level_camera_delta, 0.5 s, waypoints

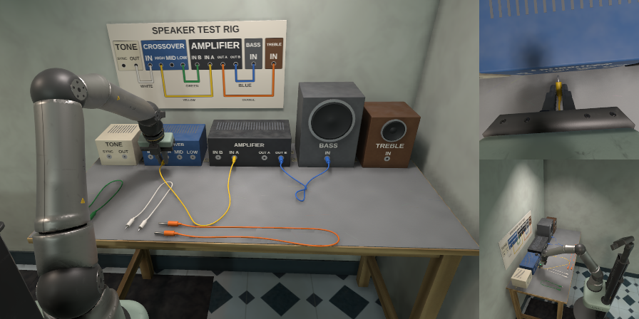R -293 582 1031, 2 94 34, 100 0 -7, 11. Base. Camera 1431, -1 49 87, 100 3 0

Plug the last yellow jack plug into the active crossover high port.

R501499519500500500489 B500501500
